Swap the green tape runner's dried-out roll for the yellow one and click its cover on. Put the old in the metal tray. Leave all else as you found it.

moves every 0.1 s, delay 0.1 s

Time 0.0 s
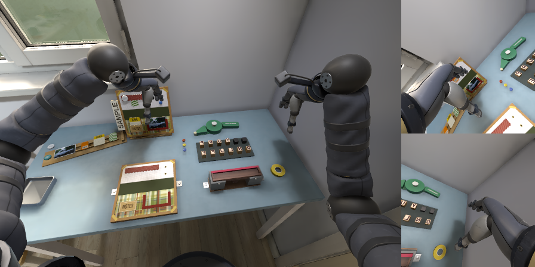C547 R569587352500600500515500599096t515488623i521606624m504606625r487607622l472604602e590601286 L463585359500600500485500401096t515512623i521394624m504394625r487393622l472396602e393572304

hold
R500498500 L500498500
R500492500e500492500 L500492500e500492500
R500485500e500485499 L500485500e500484500
R500478499e500479500 L500478499e500479500
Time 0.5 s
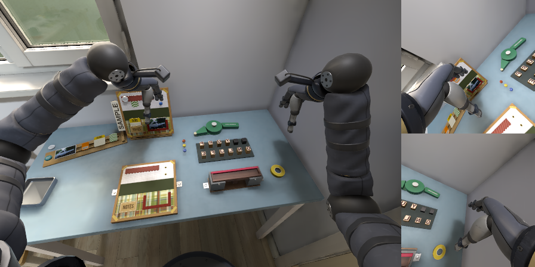C547 R569587352500600500515500599096t515488623i521606624m504606625r487607622l472604602e590602286 L463584359500600500485500401096t515512623i521394624m504394625r487393622l472396602e393573304

R500474499e500476502 L500474499e501477501
R500473500e500475503 L500473500e501476502
R500477500e500478501 L500477500e501478501
R500480500e500480500 L500480500e500480500
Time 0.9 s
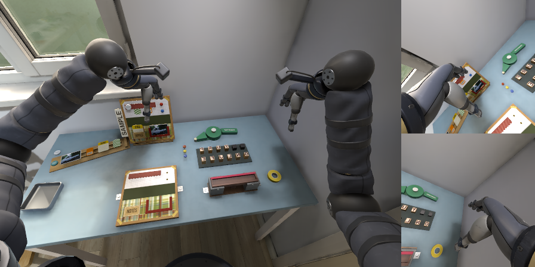C547 R569585352500600500515500599096t515488623i521606624m504606625r487607622l472604602e590601287 L463583359500600500485500401096t515512623i521394624m504394625r487393622l472396602e394573305

R500481500e500481499 L500481500e500481500
R500480500e500480500 L500480500e500480500
R500480500e500480500 L500480500e500480500
R500481500e500481499 L500481500e500480500
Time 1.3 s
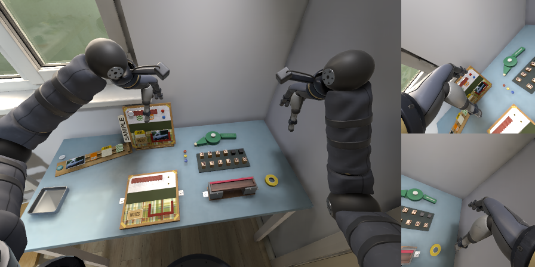C547 R569585352500600500515500599096t515488623i521606624m504606625r487607622l472604602e590601287 L463583359500600500485500401096t515512623i521394624m504394625r487393622l472396602e394573305

R500482500e500481499 L500482500e500480499
R500484500e500482497 L500484500e499481499
R500489499e500487496 L500489500e499486498
hold
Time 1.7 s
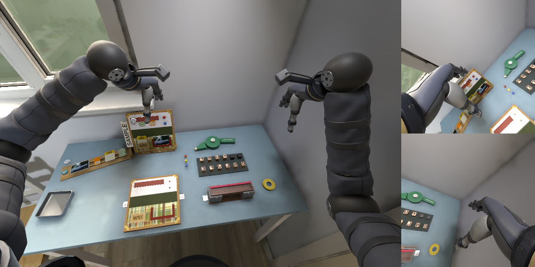C547 R569587352500600500515500599096t515488623i521606624m504606625r487607622l472604602e590602286 L463584359500600500485500401096t515512623i521394624m504394625r487393622l472396602e394573304

hold
hold
hold
R500499500 L500499499
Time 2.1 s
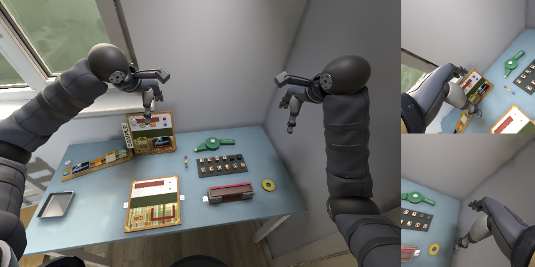C547 R569587352500600500515500599096t515488623i521606624m504606625r487607622l472604602e590602285 L463585359500600500485500401096t515512623i521394624m504394625r487393622l472396602e393573304

hold
hold
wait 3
Ri501500500r500495501
Rm501500500r500472499l501485506
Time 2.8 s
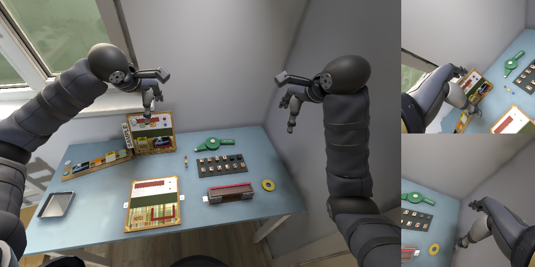C547 R569587352500600500515500599096t515488623i521606624m504606625r487607622l472604602e590601286 L463585359500600500485500401096t515512623i521394624m504394625r487393622l472396602e393573304

Ri502500500m502500500r501440477l505454502
Rm502500500r502441452l507437478
Rr505466447l506452454
Rr503492467l505481457
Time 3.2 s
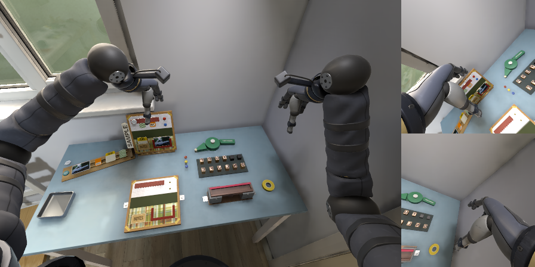C547 R569587352500600500515500599096t515488623i523605624m506606625r490542588l476547595e590601286 L463585359500600500485500401096t515512623i521394624m504394625r487393622l472396602e393573304

Rr500499492l501499477
Rr500500498l501500495
Rr499500498l500500498
Li501500500r500505501
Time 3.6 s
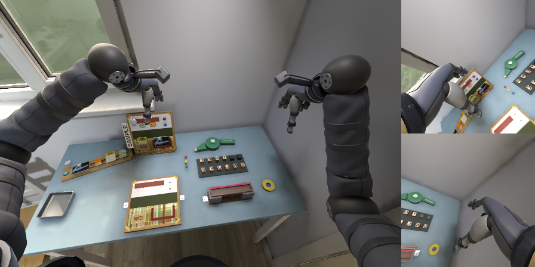C547 R569587352500600500515500599096t515488623i523606624m506606625r490540569l479538562e590601286 L463585359500600500485500401096t515512623i521394624m504394625r487393622l472396602e393573304

Lm501500500r500528499l501515506
Li502500500m502500500r501560478l505546502
Lr502559452l507563478
Lr503535447l506548454
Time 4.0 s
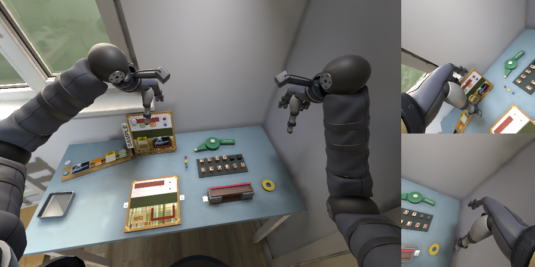C547 R569587352500600500515500599096t515488623i523606624m506606625r490540566l479539560e590601286 L463585359500600500485500401096t515512623i523395624m505394625r486440612l474428609e393573304

Lr502508466l503520458
Ll500500479
Ll500498494
R498501504502500500500t500506501i501490501m500493500 L502502500t500494501i501510501m500507500r500500499l501499497
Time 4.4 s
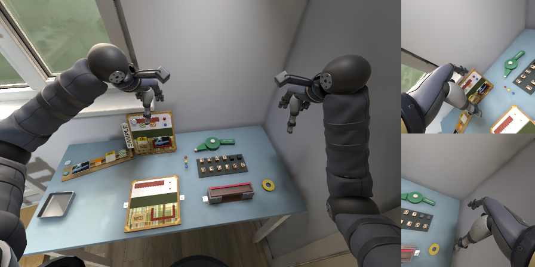C547 R569587352500600500515500599096t515488623i523606624m506606625r490540566l479539560e590601286 L463585359500600500485500401096t515512623i523394624m506394625r490460567l478461563e393573304

R494503515506498499500t500512501i501485501m500488500 L505508502500502500500t500488501i501515501m500512500
R488507522508497499500t500512501i500486500m500488500 L509517504501503500500t500488501i500514500m500512500
R483513522507496499500t500513500i500489500m500488500 L515526506502505499500t500487500i500511500m500512500
R480519520505496499500t500512500i500488500m500488500 L521533508502506499500t500488500i500505500m500512500
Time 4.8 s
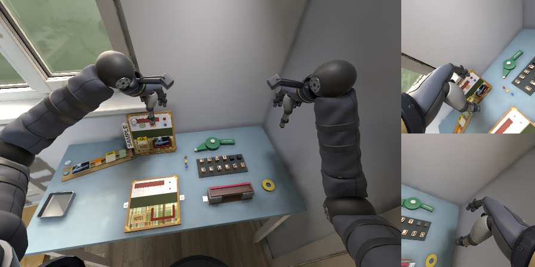C547 R565589359501600508512492599077t515500624i524590625m506594625r490540566l479539560e588603285 L466590360500600501482501402077t515500624i524410625m506406625r490460566l479461560e394574304

R476523519503495500500t500513500i500487500m500488500 L525538510502507499500t500494500i500505500m500505500
R474526520502494500500t500512500i500495500m500488500 L527540511503508499500t500496500m500505500
R471529520501494500500t500504500i500495500m500495500e490505500 L528540511503508499500t500493500i500504500r500500499l500500499
R469531520500494500500t500503500m500495500e496501502 L527541510503508499500t500499500i500501500m500502500r500500499
